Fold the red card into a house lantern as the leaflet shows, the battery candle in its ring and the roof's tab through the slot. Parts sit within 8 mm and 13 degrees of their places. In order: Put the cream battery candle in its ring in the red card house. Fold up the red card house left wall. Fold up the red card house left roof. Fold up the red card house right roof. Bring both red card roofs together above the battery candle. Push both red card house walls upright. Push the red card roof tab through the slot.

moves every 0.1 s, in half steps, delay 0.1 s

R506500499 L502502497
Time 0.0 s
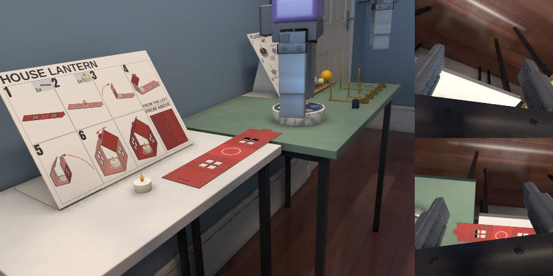C519 R589521438501600500464500407094e667491467 L528529361500600500463500407094e556448282

B504500498
B515500492
B530500483
B544499474
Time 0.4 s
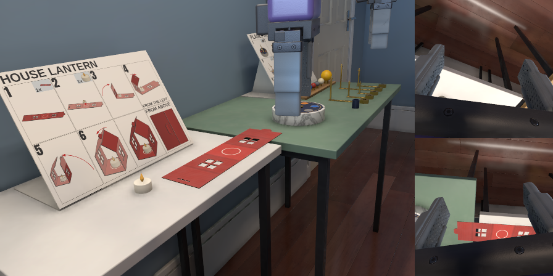C519 R587520441500600500462500408094e665491469 L525529364499600500461500408094e550448286

R499504504 L494506505 B555498468
L499504504 B561498466
B563498466
B560498467
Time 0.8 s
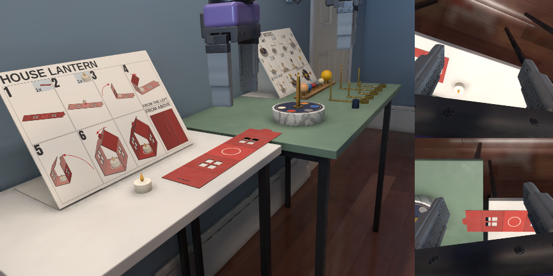C519 R575521456501600500453500412094e656491476 L505529386500600500453500412094e524448305

B553498470
R508500499 B543499477
B529499484
R506496495 L502498494 B514500493
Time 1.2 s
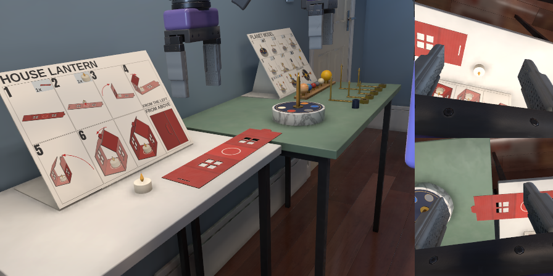C519 R568521468501600500447500415094e649490482 L494529403500600500447500416094e505448322

hold
R486504505
L488508506
R495502504
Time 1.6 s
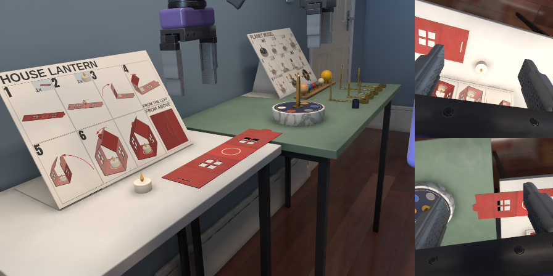C519 R567521468501600500447500415094e647488482 L492530404500600500446500416094e503449324

hold
hold
hold
hold
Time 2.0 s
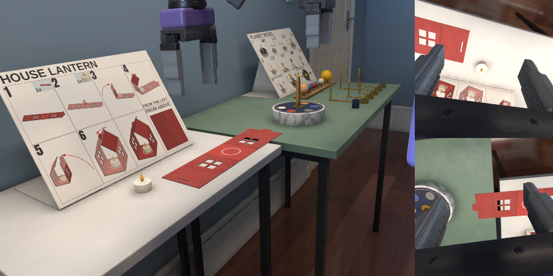C519 R567521468501600500447500415094e646488483 L493529403500600500446500416094e503449324

hold
hold
hold
R482522504504502505460 L484516505506514505466
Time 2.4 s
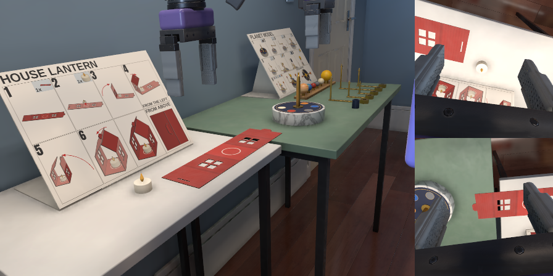C519 R567521468501600500447500415094e647488483 L493529404500600500446500416094e503449324

R461544509509502512460 L464534511513526509500
R442566515513502517460 L451550516521538513500
R434572516513502519489 L445552517522540514500
R434576516513504522500 L447552515524542515500
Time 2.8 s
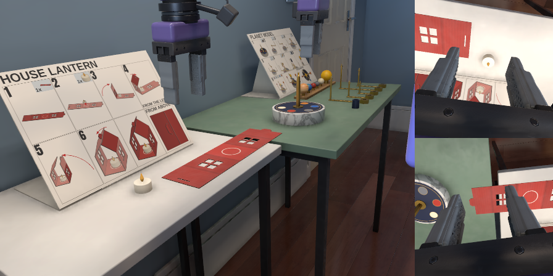C519 R560529470494600505446501416050e644488483 L486536406495599509432504426060e499454322

R434576516513504522500 L448552516524542515500e458548469
R434578516513504522500 L448552516524542515500e458554469
R434578516513502522500 L447552518524542515500e460558470
R434578516513502522500 L445552517524542515500e463558470
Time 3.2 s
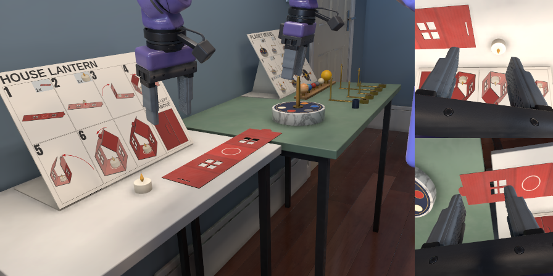C519 R549542473483598513443501418050e640488485 L478545409491597524416506445060e492462318

R434576516515504523500 L445552517523542517500e464560471
R434576516515504523500 L445552517523540517500
R434576516513504522500 L447556518523540517500
R434576516513502522500 L446566520524540515500
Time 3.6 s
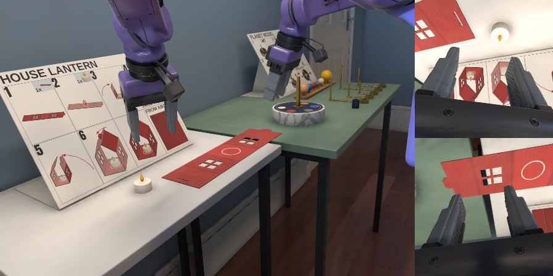C519 R538555476472594522441501419050e633487487 L469554412491592538406504467060e486472314

R437576515513502522500e444510508 L448578524522540514500
R441568513512502521500e445514507 L461590523517528510500
R450558510510502517500e449514505 L475592521510516507500
R467538508506502512500e468510503 L489568514
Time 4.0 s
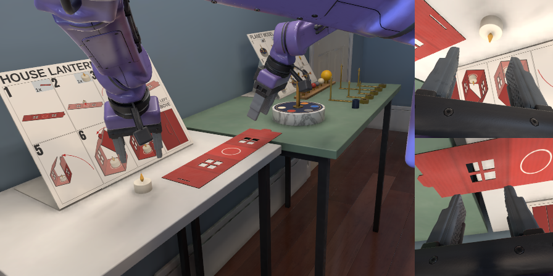C519 R528567479463588529440501420050e623488488 L462568416493587548401501485060e482485314

L496536509503502502500
hold
hold
hold
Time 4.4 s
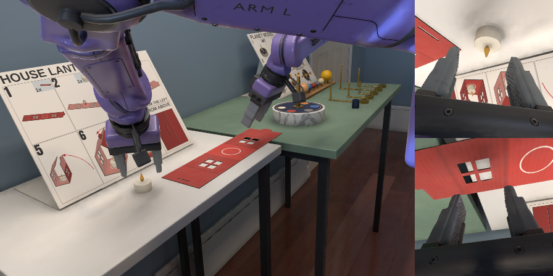C519 R526569479460587530440500420050e621489488 L461572417493587549401500486060e481488316

hold
L496528509
L493552517
L492562521
